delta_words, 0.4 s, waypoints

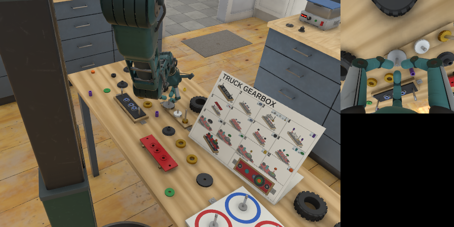R 35 782 1074, 0 100 0, -40 0 -91, 20, tips 0 -18 136, 16 9 137, -16 9 137. Base. Camera 836, 3 63 78, 100 -5 0

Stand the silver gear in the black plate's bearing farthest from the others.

R down 29 tipaway 0 close 6t500501500i499499500m501500500 B500500500
